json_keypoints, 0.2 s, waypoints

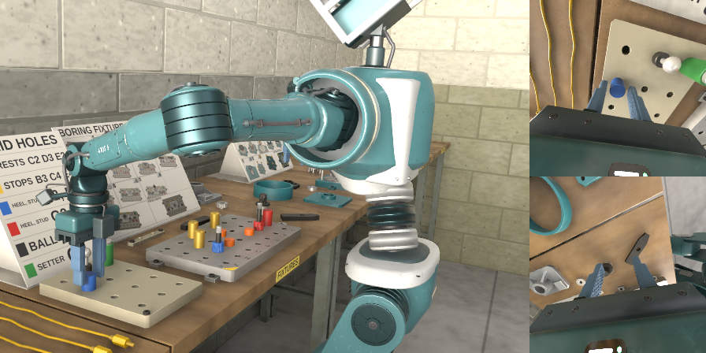R 330 -339 167, 0 0 -100, -98 18 0, 50. L 393 446 51, 0 0 -100, 0 -100 0, 36. Base. Camera -266 1133 431, 42 -89 -20, -90 -44 6
{"right": {"points": [330.7, -339.1, 286.8, 364.6, -345.7, 166.7, 295.6, -332.7, 167.0]}, "left": {"points": [393.3, 445.7, 170.8, 393.0, 417.7, 50.8, 393.2, 473.8, 50.8]}, "base": [0.0, 0.0, 0.000]}

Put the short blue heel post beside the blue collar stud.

{"right": {"points": [330.9, -339.3, 287.1, 364.7, -345.7, 166.9, 295.7, -332.6, 167.3]}, "left": {"points": [393.6, 445.9, 164.1, 393.4, 427.9, 44.1, 393.5, 464.1, 44.1]}}
